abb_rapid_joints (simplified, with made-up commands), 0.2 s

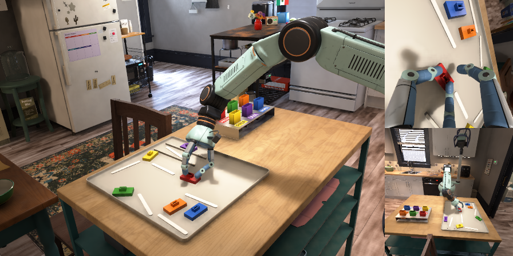R joints -4 59 67 46 62 -62, 597 204 35, -10 63 -77, 80 51 32, 34, tips 0 -23 145, 23 13 146, -21 14 146. Torso joints 306. Base. Camera -38 828 574, 64 -65 -40, -73 -68 -6
MoveAbsJ [-4.0,59.3,66.8,46.1,61.8,-62.0], v10, fine, tool0;
g_MoveTo 33.7;
Set_thumb [0.0,-22.6,144.6];
Set_index [23.0,13.4,146.3];
Set_middle [-21.2,13.9,145.5];
Set_torso [305.8];
Set_base [0.0,0.0,0.0];

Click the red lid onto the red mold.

MoveAbsJ [-4.1,59.9,66.5,46.3,61.3,-62.4], v30, fine, tool0;
g_MoveTo 30.3;
Set_thumb [0.0,-21.8,146.5];
Set_index [19.2,11.5,146.2];
Set_middle [-21.8,13.0,146.5];
Set_base [0.0,0.1,0.0];
